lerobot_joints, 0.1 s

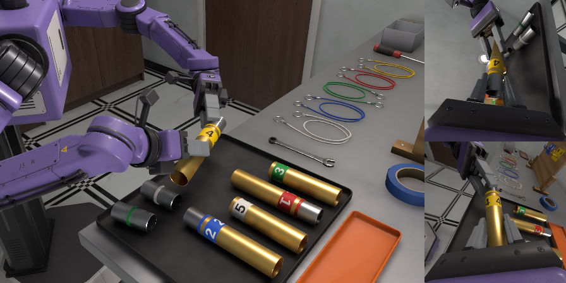R joints 129 127 68 120 93 75 -96, 418 -450 104, 71 49 -51, 71 -54 46, 38. L joints 92 -17 74 51 20 -34 14, 471 -361 107, -11 -98 -18, -18 20 -96, 35. Torso joints 594. Camera 322 -1074 553, 17 81 -56, 98 -21 0
{"right_j1.pos": 128.7, "right_j2.pos": 127.3, "right_j3.pos": 68.0, "right_j4.pos": 120.0, "right_j5.pos": 92.8, "right_j6.pos": 74.6, "right_j7.pos": -96.0, "right_grip.pos": 40, "left_j1.pos": 91.7, "left_j2.pos": -17.3, "left_j3.pos": 73.6, "left_j4.pos": 51.1, "left_j5.pos": 20.5, "left_j6.pos": -33.9, "left_j7.pos": 14.4, "left_grip.pos": 37, "t1.pos": 594.4}

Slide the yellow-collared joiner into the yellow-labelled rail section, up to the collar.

{"right_j1.pos": 128.7, "right_j2.pos": 127.3, "right_j3.pos": 68.1, "right_j4.pos": 120.1, "right_j5.pos": 92.8, "right_j6.pos": 74.6, "right_j7.pos": -96.0, "right_grip.pos": 29, "left_j1.pos": 91.5, "left_j2.pos": -17.9, "left_j3.pos": 73.8, "left_j4.pos": 50.7, "left_j5.pos": 20.5, "left_j6.pos": -33.5, "left_j7.pos": 14.1, "left_grip.pos": 26, "t1.pos": 594.5}
